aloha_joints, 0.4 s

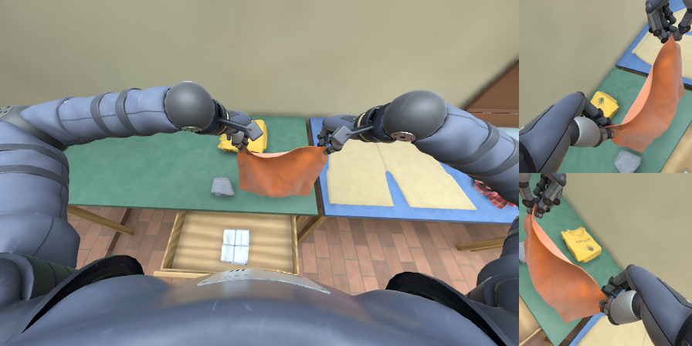R joints 64 58 -56 137 60 -83 50, 434 -162 1153, 0 0 -100, 93 37 0, 0, tips 14 44 122, 21 55 125, 4 55 124, -12 51 122, -28 53 109. L joints 82 41 -77 133 56 -85 67, 435 69 1154, 0 -1 -100, -92 38 0, 0, tips 14 -40 126, 22 -50 126, 4 -51 126, -13 -47 122, -27 -49 109. Torso joints 829. Base. Head 3 58. Camera 119 4 1525, 53 3 -85, 5 -100 0
[1.424, 0.724, -1.340, 2.321, 0.982, -1.485, 1.169, 0.00, 0.014, -0.040, 0.126, 0.022, -0.050, 0.126, 0.004, -0.051, 0.126, -0.013, -0.047, 0.122, -0.027, -0.049, 0.109, 1.118, 1.015, -0.986, 2.391, 1.044, -1.456, 0.876, 0.00, 0.014, 0.044, 0.122, 0.021, 0.055, 0.125, 0.004, 0.055, 0.124, -0.012, 0.051, 0.122, -0.028, 0.053, 0.109, 0.829, 0.000, 0.000, 0.000, 0.052, 1.014]

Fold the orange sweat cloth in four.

[1.417, 0.743, -1.373, 2.326, 0.960, -1.445, 1.157, 0.00, 0.016, -0.058, 0.119, 0.020, -0.041, 0.122, 0.004, -0.046, 0.124, -0.013, -0.048, 0.122, -0.027, -0.049, 0.109, 1.143, 1.019, -0.966, 2.384, 1.091, -1.462, 0.848, 0.00, 0.016, 0.050, 0.120, 0.020, 0.049, 0.123, 0.004, 0.053, 0.124, -0.012, 0.051, 0.122, -0.028, 0.054, 0.109, 0.827, 0.000, 0.000, 0.000, 0.049, 1.014]
